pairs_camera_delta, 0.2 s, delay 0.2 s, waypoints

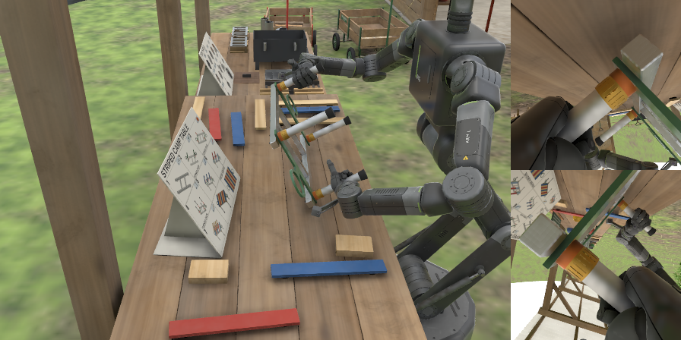R 126 -337 1721, -41 -21 -89, 22 92 -31, 3, tips 15 19 124, 20 36 70, 6 37 66, -10 33 62, -20 32 60. L 237 -5 1586, -24 -77 59, -34 -50 -80, 3, tips 15 -18 125, 19 -35 71, 5 -38 67, -10 -33 62, -17 -27 74. Base. Camera 1717, -1 -86 -51

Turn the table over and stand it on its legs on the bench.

R: position x=+70 y=-18 z=-11 rotation rx=-0.1 ry=-14.7 rz=+23.2 grip=+2 thumb thumb_x=+0 thumb_y=+0 thumb_z=+0 index index_x=+0 index_y=+2 index_z=-3 middle middle_x=+0 middle_y=+3 middle_z=-2 ring ring_x=-1 ring_y=+2 ring_z=-2 little little_x=+1 little_y=+0 little_z=-2 | L: position x=-30 y=+9 z=+5 rotation rx=-0.2 ry=-14.6 rz=+23.1 grip=+2 thumb thumb_x=+0 thumb_y=+1 thumb_z=+0 index index_x=+1 index_y=-2 index_z=-3 middle middle_x=+0 middle_y=-3 middle_z=-3 ring ring_x=+0 ring_y=-3 ring_z=-2 little little_x=+2 little_y=+0 little_z=+0 | base forward=+0 left=+0 turn_left=+0.0
